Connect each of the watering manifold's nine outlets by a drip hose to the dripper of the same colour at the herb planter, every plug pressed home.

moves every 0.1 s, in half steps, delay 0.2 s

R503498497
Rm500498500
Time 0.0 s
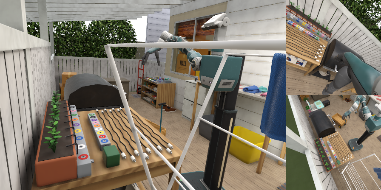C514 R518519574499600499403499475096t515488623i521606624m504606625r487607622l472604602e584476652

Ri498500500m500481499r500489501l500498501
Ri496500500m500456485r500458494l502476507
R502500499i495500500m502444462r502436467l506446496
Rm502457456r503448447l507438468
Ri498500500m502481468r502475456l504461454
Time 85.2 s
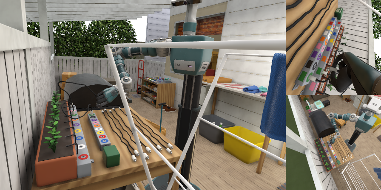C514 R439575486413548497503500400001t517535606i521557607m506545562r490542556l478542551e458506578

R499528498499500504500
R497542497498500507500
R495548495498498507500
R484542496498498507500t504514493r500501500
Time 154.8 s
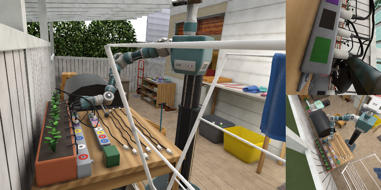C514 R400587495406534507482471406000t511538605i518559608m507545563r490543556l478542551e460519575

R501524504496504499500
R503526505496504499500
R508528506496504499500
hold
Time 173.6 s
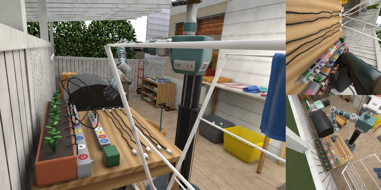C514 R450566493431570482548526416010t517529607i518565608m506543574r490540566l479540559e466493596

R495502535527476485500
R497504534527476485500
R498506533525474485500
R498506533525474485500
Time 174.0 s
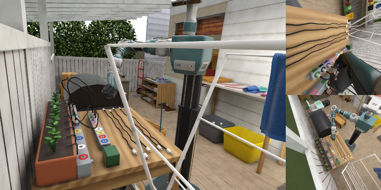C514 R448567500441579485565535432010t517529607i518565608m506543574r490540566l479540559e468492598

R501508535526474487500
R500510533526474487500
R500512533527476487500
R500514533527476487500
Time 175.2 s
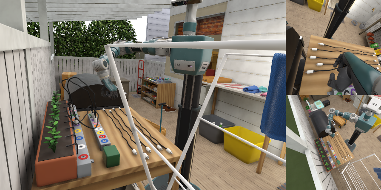C514 R449577522471595511596529498010t517529607i518565608m506543574r490540566l479540559e459494584

R516532529526476487500e483514457
R516534531526476487500e485520458
R516534529526476487500
R516536531524478488500
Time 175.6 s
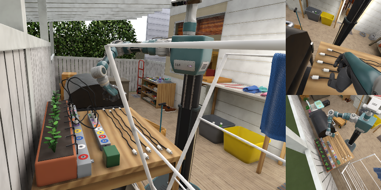C514 R451584529477594524596518521010t517529607i518565608m506543574r490540566l479540559e455497575

R516534529522480490500
R515528525518482491500
R513522519513486493500
R509512512
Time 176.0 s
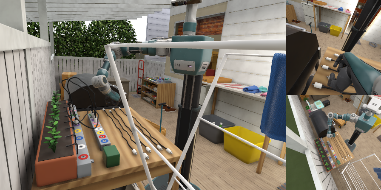C514 R454592535480591537592505538010t517529607i518565608m506543574r490540566l479540559e453501568

R503504505
hold
hold
R502508508
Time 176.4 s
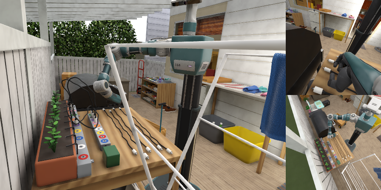C514 R455594538481590539591501542010t517529607i518565608m506543574r490540566l479540559e453502567

R500520516502500501500
R500532525
R502538522502500499500
R502534516
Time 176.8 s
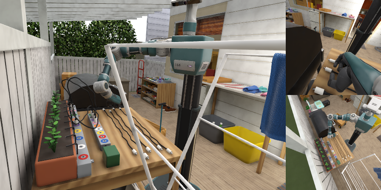C514 R455597540481590540591501542010t517529607i518565608m506543574r490540566l479540559e454504567

R502526508
R501514502
hold
hold
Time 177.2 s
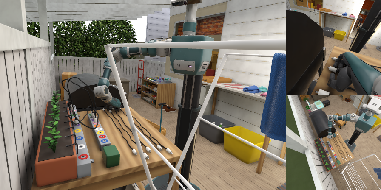C514 R454603543481589541591500542010t518529606i518565608m506543574r490540566l479540559e454506566

Rt499501500i500498500
Rt499504500i500495500
hold
Ri500496501
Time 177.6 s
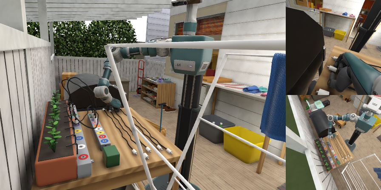C514 R454603542481589540591500542009t518530606i518565607m506543574r490540566l479540559e454506566

Rt499502501i500501501
hold
Rt500502500
Rt499502500
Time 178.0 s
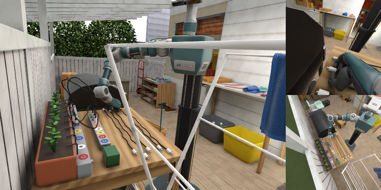C514 R454603542481590540591500542004t518533606i518561608m506543574r490540566l479540559e454506566

Rt499503500
Rt499498500i499500500
Rt500503498i501495498m500500499r500500499l500500499
Rt500508496i501491496m500500497r500500497l500500497
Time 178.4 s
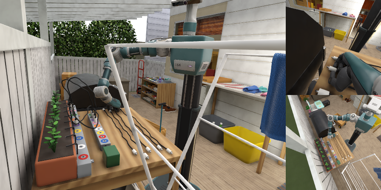C514 R454603542481590540591500542003t518535606i518562607m506543574r490540566l479540559e454506566

Rt501513494i502488494m500500497
Rm500500497r500500497
Ri502489495m500500497r500500497l501501498
Rm500500497l501501498
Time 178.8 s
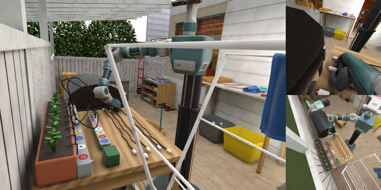C514 R454604543481590540591500542000t518537605i518560606m506543571r490540563l479540557e454506566

Rm500500497r500500497l501501498
R502498501m500500497r500500497l500500498
R502476499
R504450499499502502500m500500497r500501497l500500498
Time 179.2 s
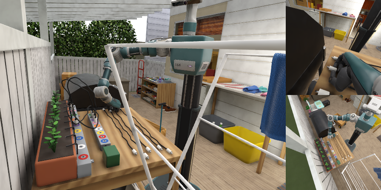C514 R454604543481589540591500542000t518537605i518560606m506543567r490540560l479541554e454506566

R506426490490510509500t501507496i502492496l500501498
R508414481483520513500t500503498i501496498m500501498
R509422464477524516500m500501498r500501499l500501499
R512438449477524516500t500505498i500494498
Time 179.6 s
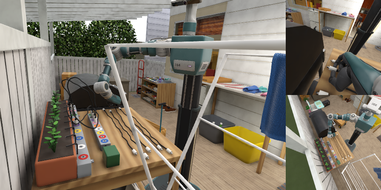C514 R455592541480591537593506537000t518537605i519560607m506544564r490541557l479541552e456499575

R513452439477524516500i500495498m500501499r499501499
R512462437477526516500t501504498i501496498r499501499e504480514
R513470439475526517500
R516474442475524517500r500501499
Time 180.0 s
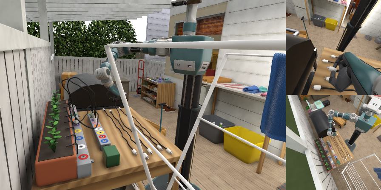C514 R456580530474593525596522518002t518536605i518560607m506545562r490542556l478542551e458495581

R516476444477524516500t500505498i500495498
R514476443477524516500
R514478443475524517500
R514478445475524517500
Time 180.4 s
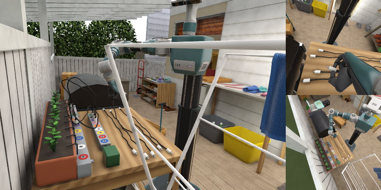C514 R459575517467593515594534496002t518536605i518560607m506545562r490543556l478542551e458493582

R513478447475524517500t501506498i501494497
R513478447475524517500t501505498i501495498
R513480449475524517500
R511480447475524517500
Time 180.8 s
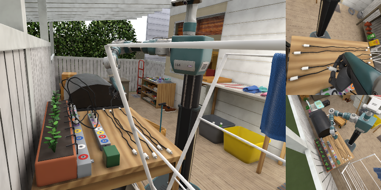C514 R460570505457590506586542473002t518536605i518560607m506545562r490543556l478542551e458493583

R509482448475524517500
R509482448477524516500
R507482447477524516500
R504484445475524517500
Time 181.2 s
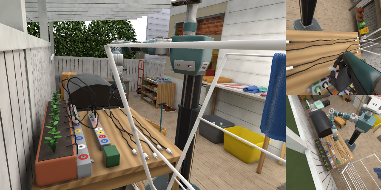C514 R462566494447585499574545451002t518536605i518560607m506545562r490543556l478542551e457493580

R502486446476524519500
R500486446475524517500t501506498i501494497
R494486446475524517500t501505498
R490488445475524517500e488508456
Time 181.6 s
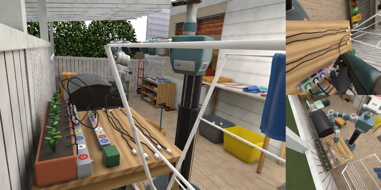C514 R461562482437577495558544431002t518536605i518560607m506545562r490543556l478542551e455495574

R485492444475524517500t501506497
R479494445476524519500t500505498
R474496447476524519500t500506497
R468498450475524517500t501507497i502493497
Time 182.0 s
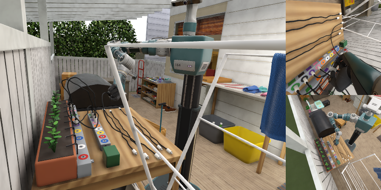C514 R458560470427568494540536415002t518536606i518560607m506545562r490543556l478542551e452498564

R457502455475524517500t501509496i501491496
R449504464478524518500t502510495i502490495
R440508476478524518500t502511494i502489494
R433512489475524517500t502513493i503488493
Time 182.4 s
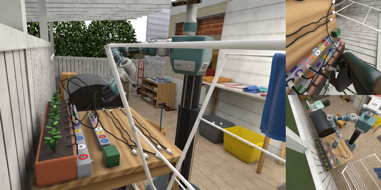C514 R449560460419558497520523405001t518536606i518559607m506545562r490543556l478542551e451504556

R426520501475524517500
R422526508477524516500t501513493e505522503
R422532516483518515500e504514507
R427534521488510509500t502512494i498490495
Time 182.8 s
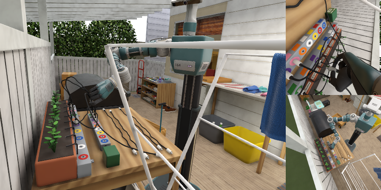C514 R434563458413548504500508400001t517536606i523559607m506545562r490543556l478542551e452509555

R440530522493506506500t502508496i497493497
R456522520t502505497i497495498
R476512512500500500500
hold
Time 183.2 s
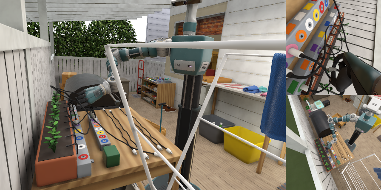C514 R419569462410543507492500400001t517536606i520559607m506545562r490543556l478542551e453511557

hold
hold
hold
hold
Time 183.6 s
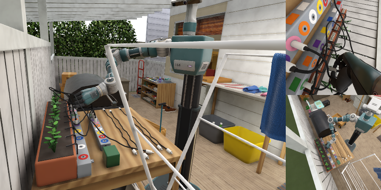C514 R417570463410544507492500400002t517535606i519559607m506545562r490543556l478542551e453511558

hold
R502500499
R500512500499500502500
R496526499495500503500
R494540500493500506500
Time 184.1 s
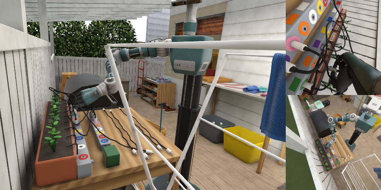C514 R416571463410543507492500400002t517535606i519559607m506545562r490543556l478542551e453512558

R494546502491500506500
R498540501493500506500
R502526499495500503500
R502512499497500503500
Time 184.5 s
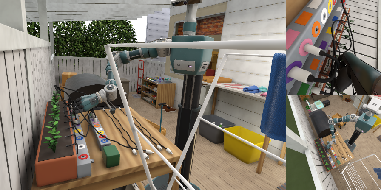C514 R415580463409540505492495400002t517535606i519559607m506545562r490543556l478542551e455517556

R502504501
hold
hold
hold
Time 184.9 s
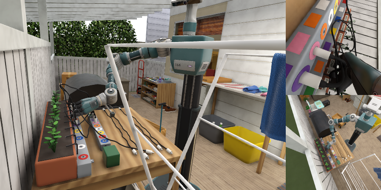C514 R415582463408539504492493401002t517535606i519559607m506545562r490543556l478542551e455519555

hold
R502500501496500501500t501508497i501493497
R502504501494500502500
R502508501t501509496
R502508501498500501500
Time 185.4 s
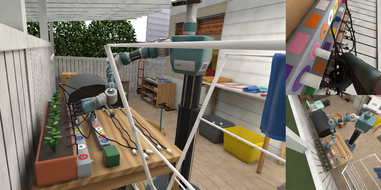C514 R415582463408539503492491401002t517536606i518559607m506545562r490543556l478542551e456519556

R502508501
R502508501t502509496i502492496e499498496
R505508503t502511495i502490495
R505510505t503513493i502488493
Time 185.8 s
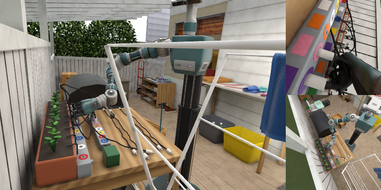C514 R415583463408539503492490401001t516536606i518559607m506545562r490543556l478542551e456520555

R505512505t503515492i502487492
R503512505498500501500t504516491i503485492
Rt504518490i503484491
hold
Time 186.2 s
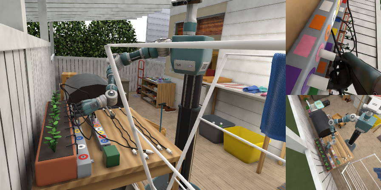C514 R415584463408539503492489401001t515536606i518559607m506545562r490543556l478542551e456520555

hold
hold
hold
R503514505492502502500t505520487i503481488
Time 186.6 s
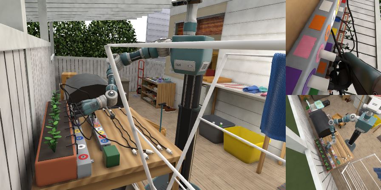C514 R415584463408539503492488401000t515537606i520559607m506545562r490543556l478542551e456520555

R502520508484504502500t507526480i505475481m500500501
R503524510480504501500t507527479i505474480
R504524509482504501500
R508526506486502502500
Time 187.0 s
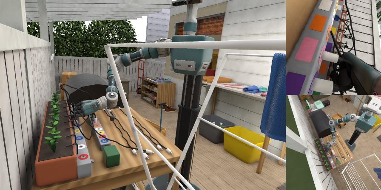C514 R414585464408539501490478403000t514538605i518559607m506545563r490543556l478542551e457523555

R509528502490502503500
R506528500490502503500
R504530499492500502500
R502532501492500502500
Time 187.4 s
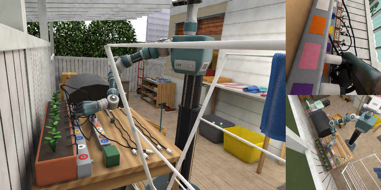C514 R415586464408538499487468406000t512539605i518560607m506545563r490543556l478542551e458525555

R503532505492500502500
R506532507492502502500
R508534508493500504500
R508534508495500505500
